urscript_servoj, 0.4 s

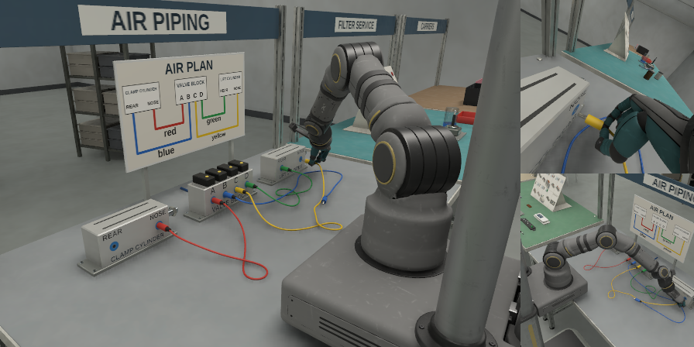R joints 40 56 -5 73 133 -20 -79, 487 -453 36, 34 -3 -94, -8 -100 0, 0, tips 14 29 90, 16 45 91, 6 38 52. Torso joints 589. Base. Camera -101 592 450, 57 -74 -35, -79 -61 1
servoj([0.6972, 0.9773, -0.0928, 1.2818, 2.3198, -0.3427, -1.3855])
rq_move(255)
set_thumb([0.014, 0.029, 0.090])
set_index([0.016, 0.045, 0.091])
set_middle([0.006, 0.038, 0.052])
set_torso([0.589])
set_base([0.000, 0.000, 0.0000])

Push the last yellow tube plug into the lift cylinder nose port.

servoj([0.6945, 0.9868, -0.0958, 1.2664, 2.3202, -0.3345, -1.3705])
set_thumb([0.016, 0.038, 0.086])
set_index([0.018, 0.036, 0.086])
set_middle([0.006, 0.037, 0.053])
